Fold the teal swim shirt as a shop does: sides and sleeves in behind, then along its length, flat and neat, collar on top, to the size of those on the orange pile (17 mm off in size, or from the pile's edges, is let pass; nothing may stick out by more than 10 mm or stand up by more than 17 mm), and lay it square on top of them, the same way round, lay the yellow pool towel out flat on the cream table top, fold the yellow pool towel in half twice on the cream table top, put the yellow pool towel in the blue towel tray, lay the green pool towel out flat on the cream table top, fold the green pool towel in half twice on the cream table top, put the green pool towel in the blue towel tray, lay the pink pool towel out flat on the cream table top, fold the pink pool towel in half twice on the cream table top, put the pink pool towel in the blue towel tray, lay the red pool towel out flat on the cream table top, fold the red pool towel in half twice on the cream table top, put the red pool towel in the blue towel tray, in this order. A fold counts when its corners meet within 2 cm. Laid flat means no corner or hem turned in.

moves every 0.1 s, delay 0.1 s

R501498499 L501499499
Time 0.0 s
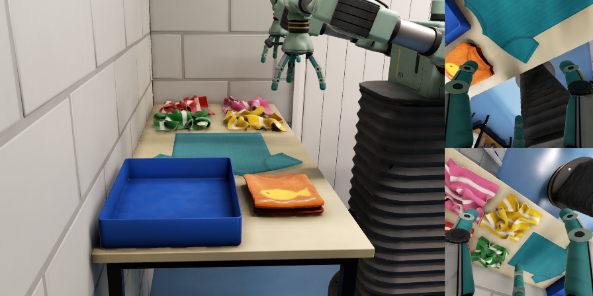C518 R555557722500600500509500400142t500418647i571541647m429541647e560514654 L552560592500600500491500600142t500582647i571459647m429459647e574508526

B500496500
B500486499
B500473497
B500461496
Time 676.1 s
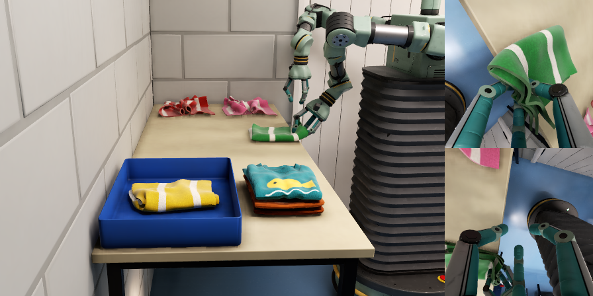C518 R578601727500600500597500474042t500471646i525514647m475514646e603517788 L570621671438578491422437491012t500519647i511496647m490494648e593522632

L502485499e502488502
R500496499 L502482499500499501500
R500495499 L502478499
R500495499499500500500 L501476498
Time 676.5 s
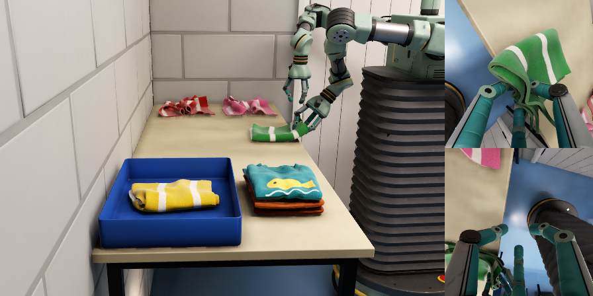C518 R578600727500600501597500474042t500471646i525514647m475514646e603517788 L571617670437577491423437491012t500518647i510496647m490494648e594519632

R500495499 L498473498
R500495499 L496472498
R499494499 L493470498
R499494499 L492468498
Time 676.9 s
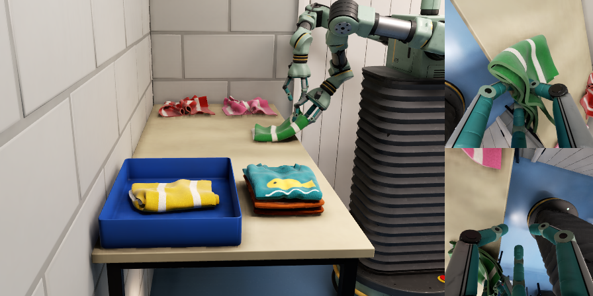C518 R577599727500600500597500474042t500471646i525514647m475514646e603516788 L570609670437577490423437491012t500518647i510496647m490494648e595513630

R499493499 L490467497e506476487
R499493499 L489467497e507474488
R499493499 L486467495e508475487
R499493499 L484466494
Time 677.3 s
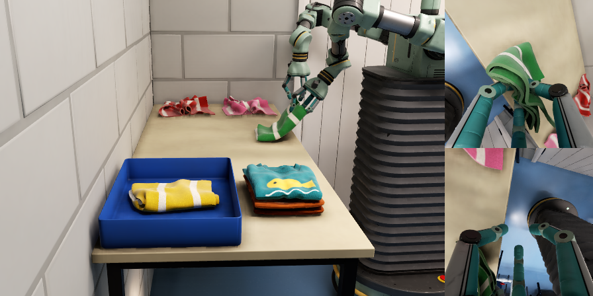C518 R577597727500600500597500474042t500471646i525514647m475514646e603515788 L566599669438577490423437491012t500518647i510496647m490494648e597505626

R498493499 L481465493
R498493498 L479465491
R499493498500501500500 L477466490
R499493498 L477466490
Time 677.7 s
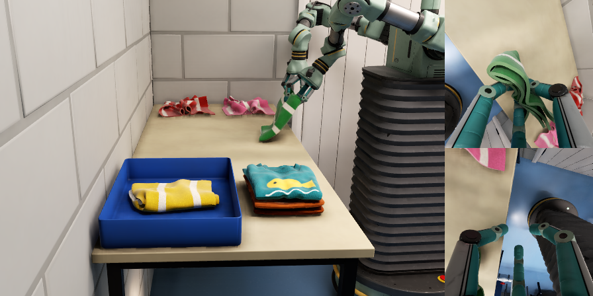C518 R576595727500600499597500474042t500471646i525514647m475514646e603514788 L560589667438577490423437491012t500518647i510496647m490494648e600497621

R499493499 L476466488500501501500
R499493499500501500500 L476466486e510484481
R499493499 L476465483501502501500e511485478
R498493498500502501500 L476465481e511486477
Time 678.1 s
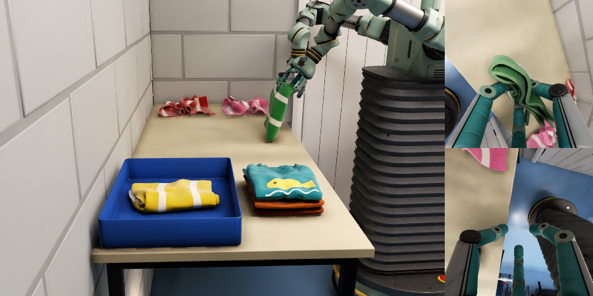C518 R575594726500600499596499473042t500471646i525514647m475514646e604514787 L552579664437577491423436491012t500518647i510496647m489494648e603492615

R498493498 L476466478501502500500e511489475
R498493498500502500500 L476468477501502500500e510492475
R499493498500502500500 L476470475501502500500e509494476
R499493498500502500500 L476473474e508496478
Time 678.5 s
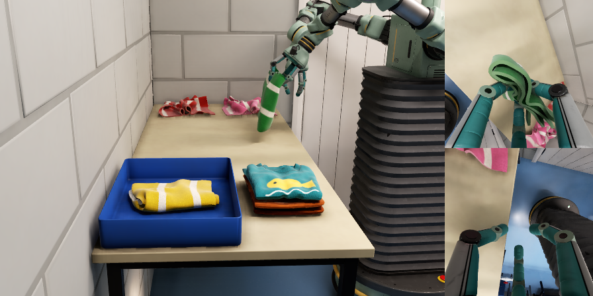C518 R574592726500600499596500471042t500471646i525514647m475514646e604513787 L544569657437577493423437492012t500518647i510496647m489494648e606487608

R499493497500503500500 L477476474
R499493497 L477479473
R499493497501503500500 L478482473
R499493498501503500500 L478483472
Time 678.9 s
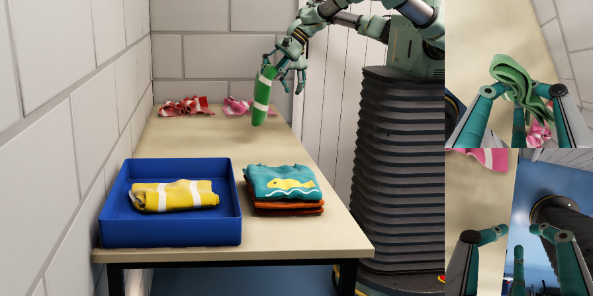C518 R573590726500600499595500469042t500471646i525514647m475514646e603512787 L536562650437578494423437493012t500518647i510496647m489494648e609485601

R499494498500503500500 L479485471
R499494498500503500500 L480485471
R499494498500503500500 L481487470
R499494498500503500500 L482487471
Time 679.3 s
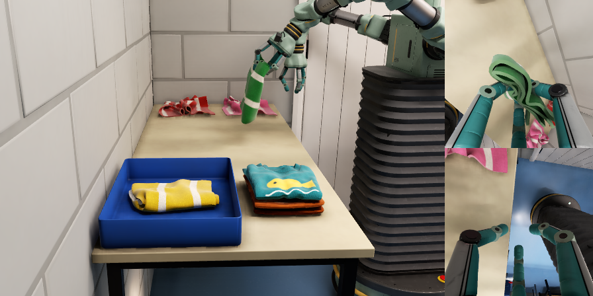C518 R573589725500600500594500465042t500471646i525514647m475514646e603511786 L529557641437578494423437493012t500518647i510496647m489494648e611486596

R499495498500503500500 L483489471
R499495497500503500500 L484490471
R499495498500503500500 L485491472
R500495498500503501500 L485492472
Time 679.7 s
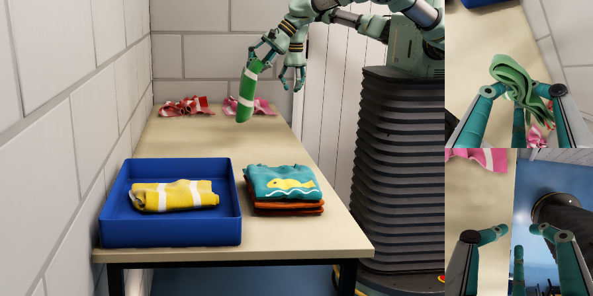C518 R572587724500600500593500462042t500471646i525514647m475514646e603510786 L523554632437578494423437493012t500518647i510496647m489494648e611488591

R500495498500503501500 L487494474
R500496498 L488495475
R500496498500502500500 L490496477
R500496498500502500500 L490496479
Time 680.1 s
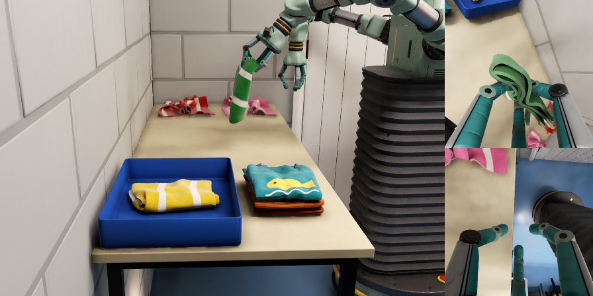C518 R571586724500600500592500460042t500471646i525514647m475514646e603510785 L518553624437578494423437493012t500518647i510496647m489494648e612490588

R500496499500502500500 L492497481
R500497499500502500500 L493497484
L496498489
R501498499
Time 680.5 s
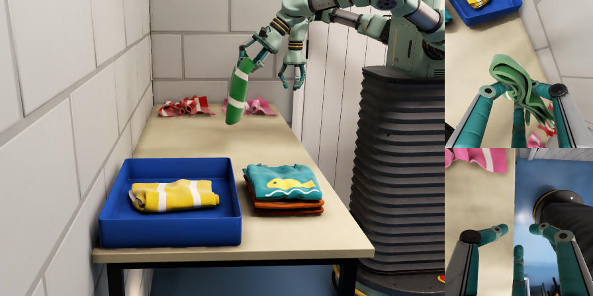C518 R571586724500600500591500458042t500471646i525514647m475514646e603509785 L515552618437577494423437493012t500518647i510496647m489494648e612492585

hold
hold
hold
hold
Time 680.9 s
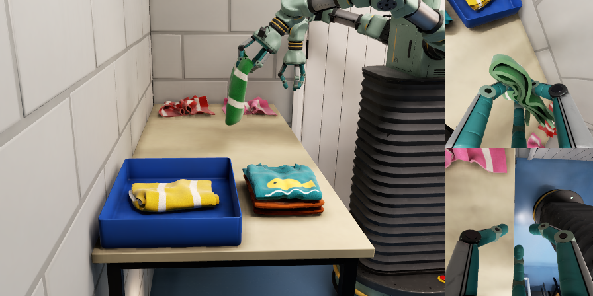C518 R571586724500600499590500457042t500471646i525514647m475514646e603509785 L514552617437577494423437493012t500518647i510496647m489494648e612493585

hold
L502498500
hold
L503498501500501500500
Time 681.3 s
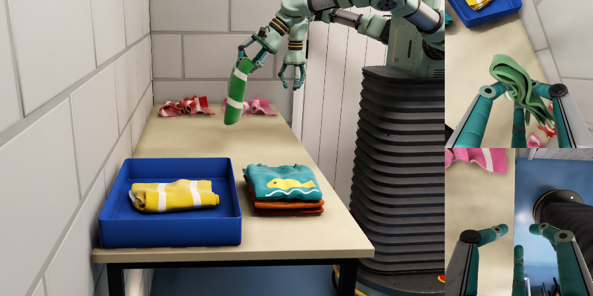C518 R571586724500600499590500457042t500471646i525514647m475514646e603509785 L514552617437577494423437493012t500518647i510496647m489494648e612493585

hold
hold
hold
hold
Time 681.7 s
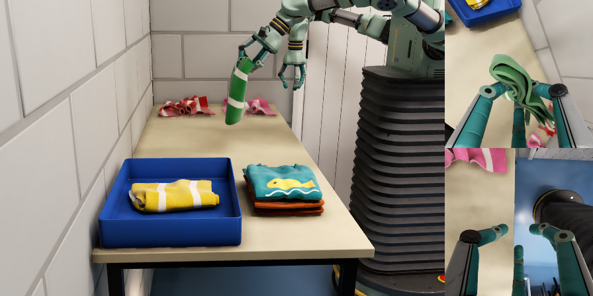C518 R571586724500600499590500457042t500471646i525514647m475514646e603509785 L515552617437578495423437493012t500518647i510496647m489494648e612492585

hold
hold
hold
hold
